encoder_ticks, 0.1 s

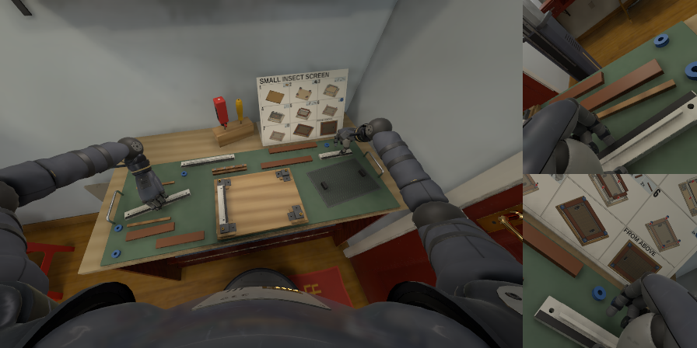R joints 41 36 -30 66 48 -57 -4, 671 -350 875, 0 0 -100, 98 19 0, 21, tips 15 22 124, 15 73 126, 6 43 74, -10 40 66, -21 39 59. L joints 69 57 -98 74 111 -91 -143, 416 395 844, 0 0 -100, 90 43 -1, 15, tips 15 -25 124, 15 -66 125, 7 -44 73, -10 -40 65, -21 -39 58. Torso joints 755. Base. Head 0 55. Camera 122 0 1456, 57 0 -82, 0 -100 0
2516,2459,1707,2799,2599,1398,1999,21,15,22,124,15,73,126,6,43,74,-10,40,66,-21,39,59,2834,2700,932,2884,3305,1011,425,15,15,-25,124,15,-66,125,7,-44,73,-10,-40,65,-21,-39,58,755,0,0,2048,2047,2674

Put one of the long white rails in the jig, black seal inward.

2516,2459,1707,2799,2599,1398,1999,22,15,22,124,15,72,126,6,44,74,-10,40,66,-21,39,59,2834,2700,932,2884,3305,1012,424,0,16,-36,121,17,-55,122,7,-43,70,-10,-40,62,-21,-39,56,755,0,0,2048,2047,2674
